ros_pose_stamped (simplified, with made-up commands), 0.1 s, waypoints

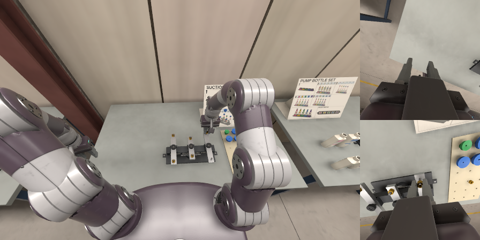R 443 -184 140, -1 0 -100, 0 -100 0, 15. L 297 414 189, -1 0 -100, 30 -96 0, 40. Base. Camera 18 -3 783, 63 -3 -78, -5 -100 0
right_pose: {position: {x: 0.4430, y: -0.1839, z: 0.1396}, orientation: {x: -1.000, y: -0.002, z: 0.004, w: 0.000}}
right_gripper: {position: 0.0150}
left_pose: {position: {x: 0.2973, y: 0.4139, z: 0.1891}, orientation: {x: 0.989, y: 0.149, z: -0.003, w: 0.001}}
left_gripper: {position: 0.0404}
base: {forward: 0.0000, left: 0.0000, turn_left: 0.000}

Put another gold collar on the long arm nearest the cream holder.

right_pose: {position: {x: 0.4431, y: -0.1835, z: 0.1360}, orientation: {x: -1.000, y: -0.001, z: 0.002, w: 0.001}}
right_gripper: {position: 0.0089}
left_pose: {position: {x: 0.2970, y: 0.4140, z: 0.1891}, orientation: {x: 0.989, y: 0.147, z: -0.005, w: 0.001}}
base: {forward: -0.0006, left: -0.0005, turn_left: 0.000}
